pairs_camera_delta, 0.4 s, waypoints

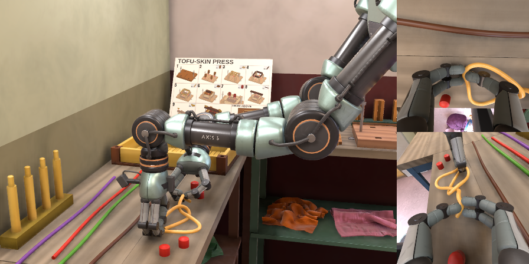R -39 162 1152, -25 73 -64, -92 4 40, 0, tips 0 -11 129, 12 6 132, -12 6 131. L -90 219 1025, 1 97 25, 26 -25 93, 0, tips 0 12 129, 12 -5 131, -12 -5 131. Base. Camera 1278, 0 -97 -26

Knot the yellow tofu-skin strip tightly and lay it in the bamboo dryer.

R: position x=+1 y=+0 z=+0 rotation rx=-0.5 ry=+0.0 rz=-0.1 thumb thumb_x=+0 thumb_y=+7 thumb_z=-4 index index_x=+0 index_y=-8 index_z=-5 middle middle_x=+0 middle_y=-7 middle_z=-5 | L: position x=+0 y=+0 z=+1 rotation rx=+0.1 ry=+0.1 rz=+0.3 grip=+25 thumb thumb_x=+0 thumb_y=+9 thumb_z=+0 index index_x=+0 index_y=-16 index_z=+0 middle middle_x=+0 middle_y=-16 middle_z=+0 | base forward=+0 left=+0 turn_left=+0.0
